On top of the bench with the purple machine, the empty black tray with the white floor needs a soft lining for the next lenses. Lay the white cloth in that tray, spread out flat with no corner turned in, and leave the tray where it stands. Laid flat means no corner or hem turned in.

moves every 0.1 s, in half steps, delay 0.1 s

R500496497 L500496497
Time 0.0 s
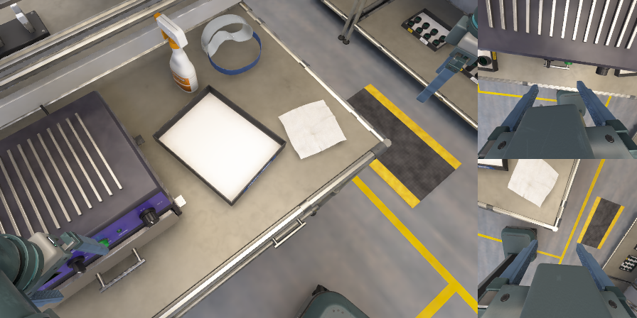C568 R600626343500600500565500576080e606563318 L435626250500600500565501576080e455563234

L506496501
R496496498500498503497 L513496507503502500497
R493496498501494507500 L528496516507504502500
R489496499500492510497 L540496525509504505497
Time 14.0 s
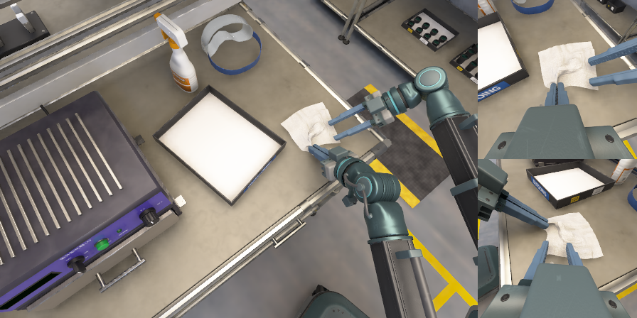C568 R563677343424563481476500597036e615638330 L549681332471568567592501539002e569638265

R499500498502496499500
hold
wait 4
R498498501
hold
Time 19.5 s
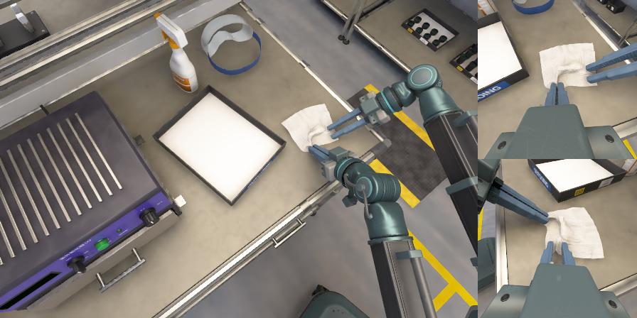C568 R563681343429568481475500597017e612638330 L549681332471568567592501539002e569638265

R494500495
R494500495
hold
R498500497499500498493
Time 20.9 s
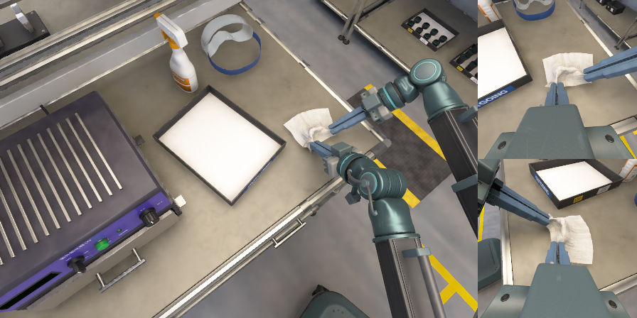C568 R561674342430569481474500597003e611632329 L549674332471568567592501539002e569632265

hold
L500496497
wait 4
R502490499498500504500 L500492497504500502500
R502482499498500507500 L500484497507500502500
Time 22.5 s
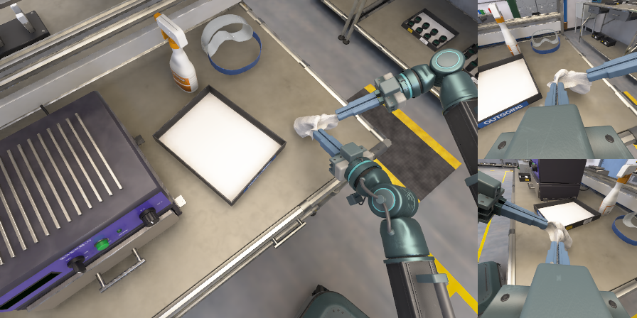C568 R559656344413542477474500597002e618629333 L546656332463543583591501540002e571629255

R414456516496500518500 L419458510519490508500
R403466519497502515500 L407468511513490507500
R395476521497502510500 L401476513509488505500
R393484522 L401484513505488504500
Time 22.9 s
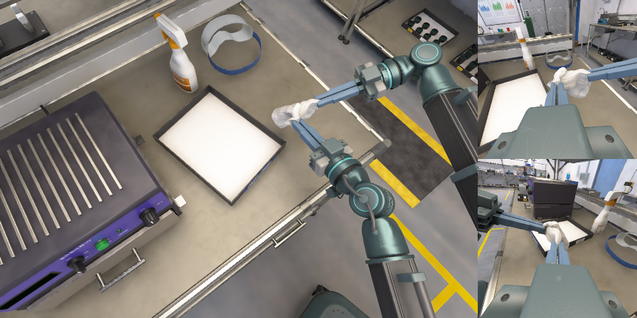C568 R542648347407529475474500597002e606629338 L530648334456529585589501546002e561629257

R393490522500500503500 L401490513503488500500
R395494521 L400494512501488502500
R393496519 L401496513500488500500
R393496519 L401496513500488500500
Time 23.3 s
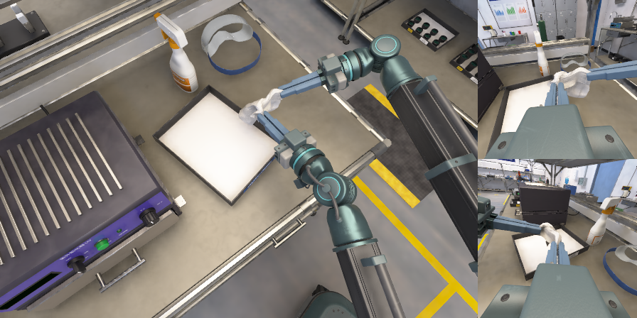C568 R520646353407526475474500597002e587629345 L509646338448527581585501553002e548629263

R395496521 L401496513500486500500
R395498521 L401496513500486500500
R398504521502502496500 L407502514499488498500
R402510520502502493500 L410510514496490495500
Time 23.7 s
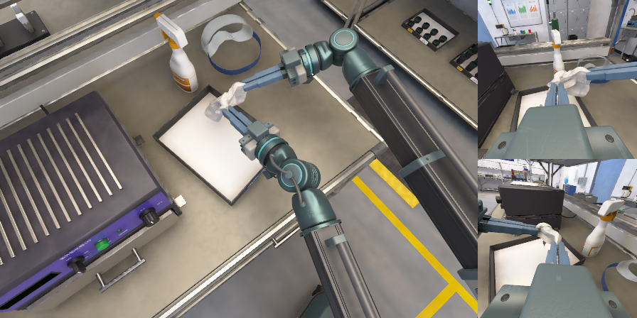C568 R497646357407527475474500597002e567629350 L488647342441527576579501561002e533629270

R412520517504500489500 L420522514491490492500
R423530514505500484500 L430532511487490490500
R444540506507498479500 L448540505483492485500
R468548497509498475500 L471546495481494482500
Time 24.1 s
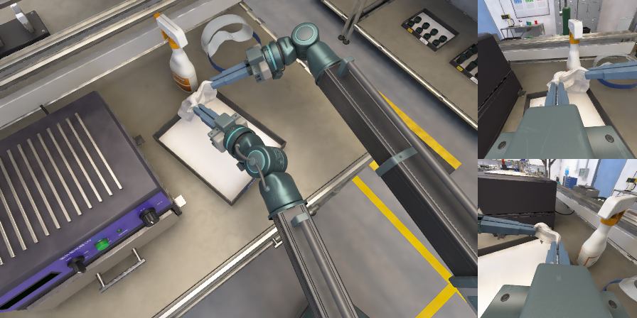C568 R478651362409534476474500597002e548629355 L471651345438535570575501566002e520629278

R495550484508494474500 L498548484481496482500
R516548472508492474500 L519548472481498482500
R535542460507490477500 L536542462481498482500
R547536453508488478500 L548538455483500485500
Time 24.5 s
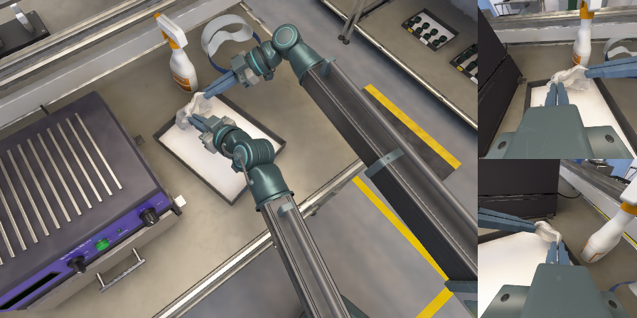C568 R476662360418551475471500596002e541629354 L469662343441552562573501569002e516629281

R553530451508486481500 L554530453486500485500
R555526450505486484500 L556526451487500487500
R553520451505488486500 L554522453490500490500
R550518454506490488500 L551518455490500490500
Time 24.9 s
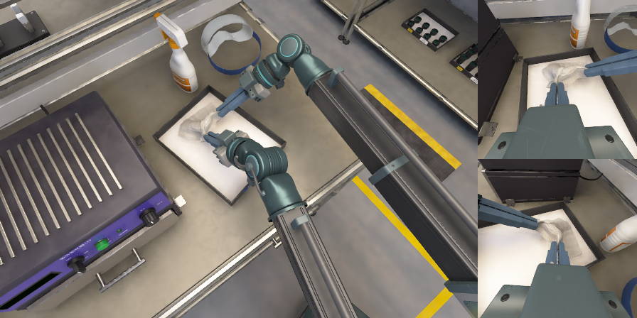C568 R486669350428563471462500593002e545629347 L479669334447564556573500569002e522629275

R547516456506492488500 L545516457491500492500
R542514460504492489500 L542514463492500493500
R534512466503492490500 L537514469492500493500
R528512474505494491500 L529514475491500492500
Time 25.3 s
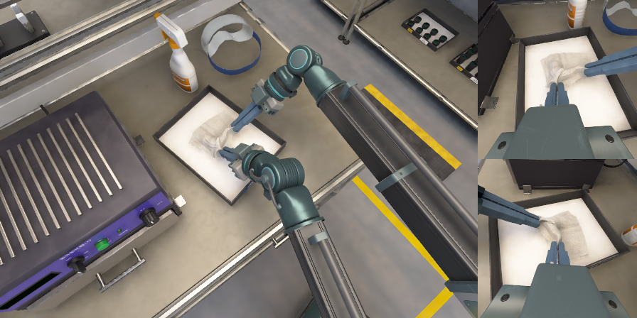C568 R496674341436570469457500590002e550629339 L489673325451570552573501569002e529629269

R517512482505496491500 L518514484491500492500
R509512488505498491500 L510512490494500492500
R502510496505498491500 L502510496494500492500
R500508500504498492500 L497508500495500494500
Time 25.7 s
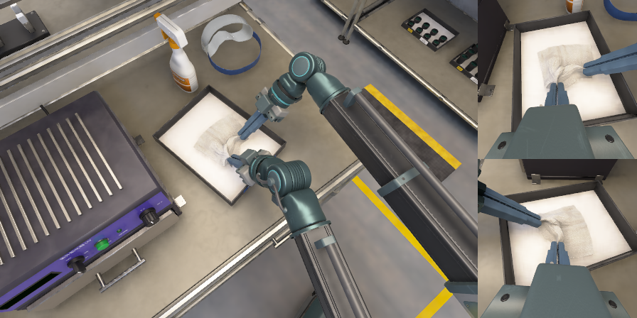C568 R500677338442575470454500589002e550629335 L494677322455576547573501569002e531629269

R498504501502500493500 L497504500495500496500
R499502498 L499502498
R500498497502500499500 L500498497499500498500
hold
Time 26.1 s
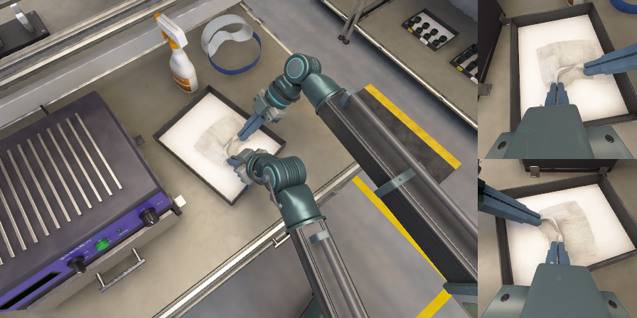C568 R500679338445578471454500589002e548629335 L493679322457579545573501568002e529629271

hold
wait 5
R500498497502500499511 L499498498500500500511
L499500498499500498500
R500502497502500496500 L500502497498500497500
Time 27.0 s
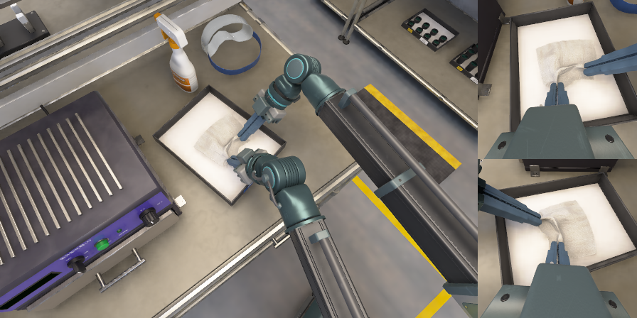C568 R500679338445579471454500589002e548629335 L493679322458579544573501568002e529629271

R500504497504500495500 L502502499498500497500
hold
L500500497
hold
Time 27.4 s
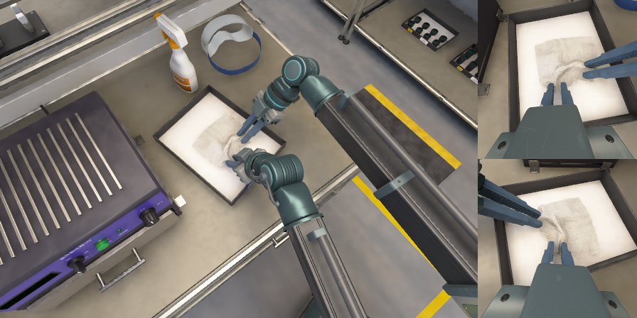C568 R500680338447580473454500589013e547629334 L493680322459580543573500568013e528629272

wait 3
R504498499500500500509 L495500494500500500509
R509498498500500500518 L490500487500500500518
R512498499 L488500484
R512500499500500497528 L488500484497500500528
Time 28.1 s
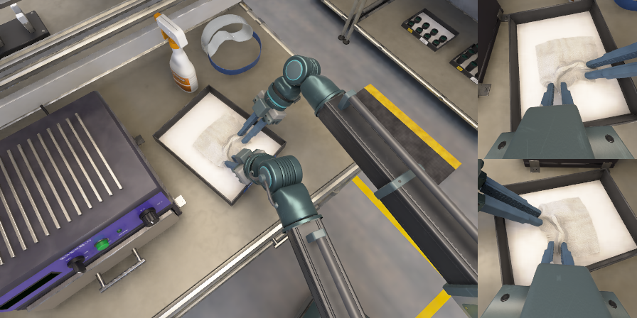C568 R500680338447580473454500589013e548629334 L492680321459580544573500568013e527629271

R511500501 L487500487
R511498501 L487500487
R510498500 L487500487
R510498500 L487500487
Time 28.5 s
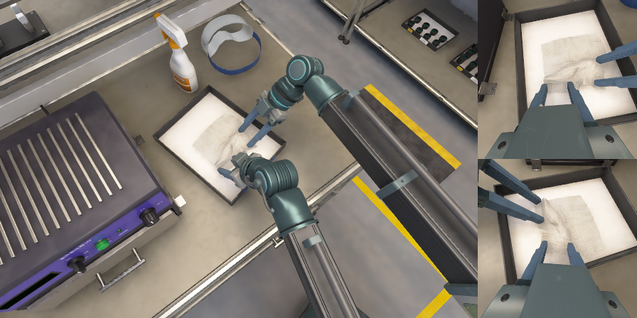C568 R503680338447580472454500589041e550629334 L490680319459580543573501568041e525629268

hold
hold
hold
R500496500500500503500 L499496496501498502500
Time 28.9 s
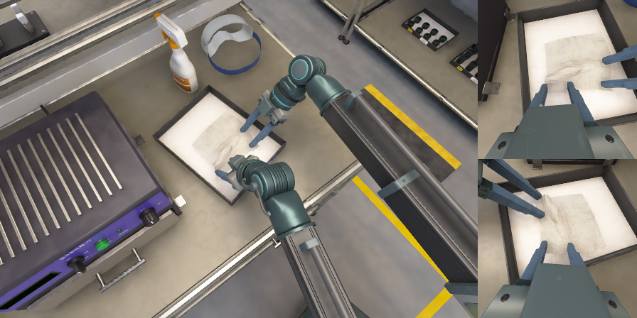C568 R504680338448581472454500589041e550629334 L489680318459580543573501568041e524629268

R502490499499500506500 L499490496504498505500
R503482500496500511500 L502482496509500508500
R507472499493500513500 L505474494511500511500
R514464505489500519500 L510466487515500513500
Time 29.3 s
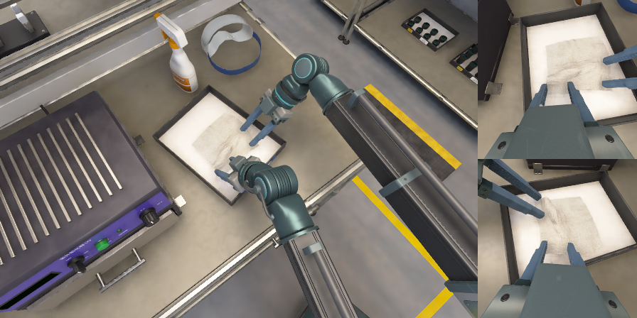C568 R504678338443577471454500589041e552629335 L489678317456577546573501568041e526629266

R522458508489498521500 L517458482518500517500
R534452514488498524500 L525452470520500520500
R540448519487500525500 L533450464520500520500
R548450523488500524500 L538450458519500518500
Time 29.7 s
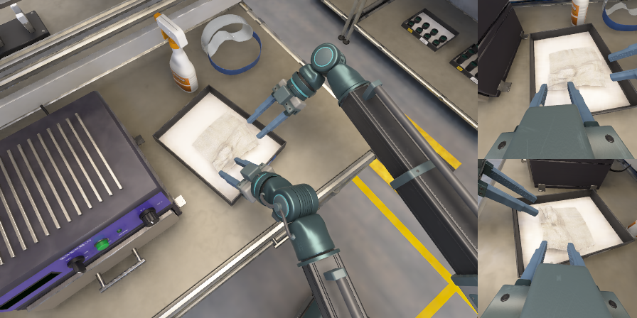C568 R509670341433565464453500588041e562629340 L493670313447565555573501569041e533629257

R550454525489500521500 L540454457518500517500
R546460520491500517500 L535460460515500513500
R538468516493500513500 L528468468511500511500
R527476512496500511500 L520476477508500507500
